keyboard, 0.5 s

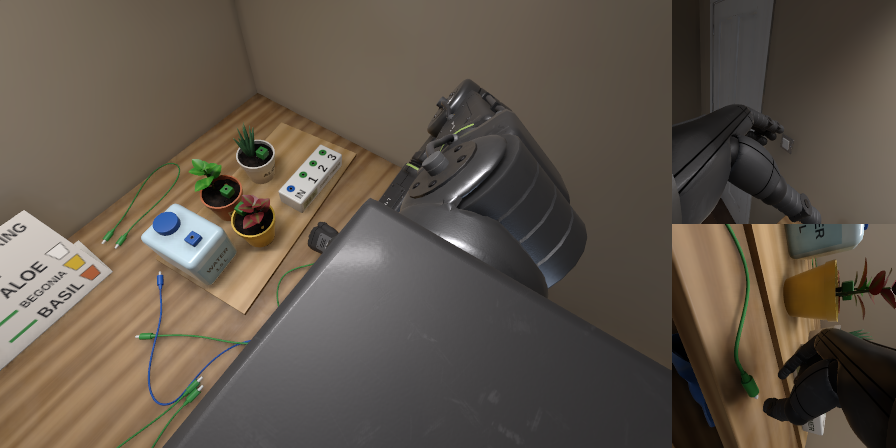R -17 663 334, 21 81 55, -93 0 36, 14, tips 12 20 105, 13 58 105, 5 37 63, -8 34 55, -18 33 50. L -506 74 -116, -56 55 62, 82 25 51, 81, tips 13 10 103, 18 -89 104, 3 -89 105, -11 -90 102, -24 -88 86. Base. Head -54 60. Camera 710, 0 87 50, 100 0 0

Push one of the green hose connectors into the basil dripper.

R> d1 f24 s1 e1
